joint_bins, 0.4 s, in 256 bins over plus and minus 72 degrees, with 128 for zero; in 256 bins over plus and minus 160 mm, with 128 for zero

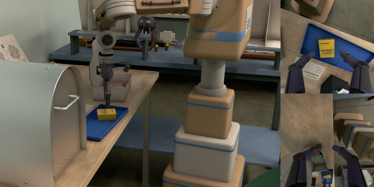R joints 106 22 -104 110 -69 10 -1, 358 -128 176, 0 14 -99, -100 0 0, 28, tips 0 -23 146, 0 22 147. L joints 95 54 -114 111 -70 -5 85, 334 358 74, -1 0 -100, -49 87 1, 69, tips 0 43 146, 0 -42 147. Torso joints 536. Base. Camera -249 1589 580, 32 -89 -33, -94 -35 2

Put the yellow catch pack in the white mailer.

128 128 128 128 128 128 128 56 128 128 128 128 128 128 117 125 126 119 138 122 122 140 128 128 128 128 128 128 128 128 128 128
